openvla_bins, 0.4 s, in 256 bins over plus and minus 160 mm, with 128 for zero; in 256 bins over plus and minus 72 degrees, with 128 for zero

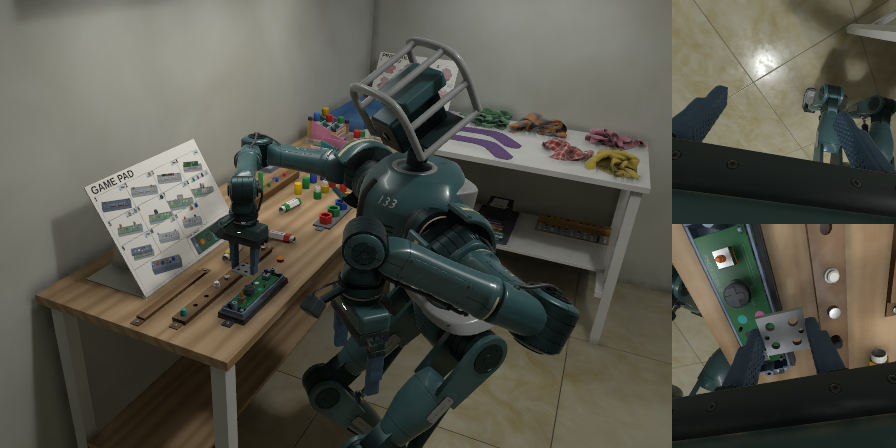R -226 105 1487, -5 89 45, -91 -23 36, 43. L 30 213 931, -5 90 44, -37 -43 82, 110. Base. Camera 838, 5 -90 -44

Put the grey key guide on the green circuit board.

150 149 129 128 127 127 78 128 128 128 128 128 128 255 128 128 128
